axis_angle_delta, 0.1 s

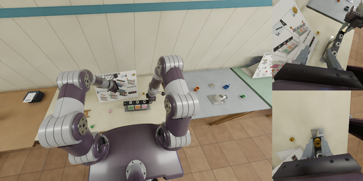R 385 -192 976, 0 0 -100, -100 2 0, 25. L 486 46 1075, 19 -64 -74, -96 -29 1, 56. Base. Camera 14 -11 1716, 56 -8 -82, -14 -99 0

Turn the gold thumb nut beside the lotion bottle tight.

right position: 0.0 0.1 0.0; rotation: 0.00 -0.01 -1.00 30.5; gripper: 0.0
left position: 0.0 0.0 0.0
base: 0.0 0.0 0.0
